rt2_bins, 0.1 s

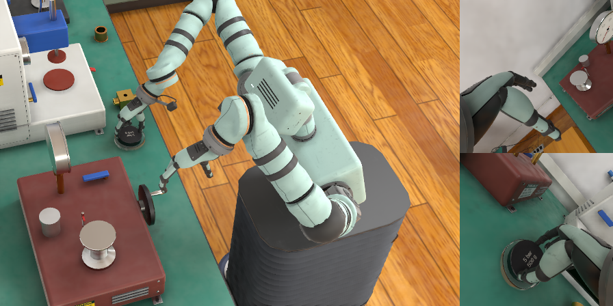R 480 -319 32, 6 7 -100, 99 10 6, 39, tips 13 5 105, 14 75 106, 6 38 53. L 519 211 467, 0 0 -100, -100 0 0, 81, tips 13 10 103, 18 -89 104, 3 -89 105. Camera 910 1103 1685, -31 -58 -75, -93 36 10

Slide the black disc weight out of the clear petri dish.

0 129 129 130 129 116 129 181 128 128 128 128 128 128 128 128 128 128 128 128 128 128 128 0 128 128 128 128 128 128 128 128 128
